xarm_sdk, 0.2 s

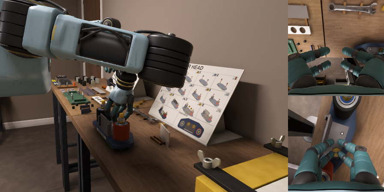R 341 -13 76, -10 31 -95, 95 31 0, 7, tips 19 -11 131, 19 11 131, -19 12 131, -19 -12 132. L 423 261 206, 0 -1 -100, 2 -100 1, 24, tips 19 20 109, 19 -20 109, -19 -19 109, -19 20 109. Base. Camera 62 -745 334, 46 86 -21, 88 -47 3
right.set_servo_cartesian([341.2, -13.4, 75.8, -180.0, -19.0, 108.0])
right.set_gripper_position(52)
right.move_thumb(18.7, -11.5, 131.2)
right.move_index(18.6, 11.5, 130.8)
right.move_middle(-18.6, 11.5, 131.4)
right.move_ring(-18.6, -11.9, 131.6)
left.set_servo_cartesian([422.9, 261.2, 205.6, 179.6, 0.0, 0.9])
left.set_gripper_position(180)
left.move_thumb(18.6, 19.9, 109.2)
left.move_index(18.6, -20.0, 109.4)
left.move_middle(-18.6, -19.5, 109.1)
left.move_ring(-18.6, 19.5, 109.3)
base.move(0.0, 0.0, 0.0)

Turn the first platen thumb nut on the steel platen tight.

right.set_servo_cartesian([341.4, -13.1, 67.4, -179.9, -18.9, 106.0])
right.set_gripper_position(51)
right.move_thumb(19.1, -11.7, 131.0)
right.move_index(18.6, 11.7, 130.9)
right.move_middle(-18.6, 11.6, 131.3)
right.move_ring(-18.6, -12.0, 131.5)
left.set_servo_cartesian([422.9, 261.3, 205.4, 179.6, 0.0, 0.9])
left.set_gripper_position(182)
left.move_thumb(18.6, 20.1, 109.2)
left.move_index(18.6, -20.2, 109.3)
left.move_middle(-18.6, -19.4, 109.2)
left.move_ring(-18.6, 19.5, 109.4)
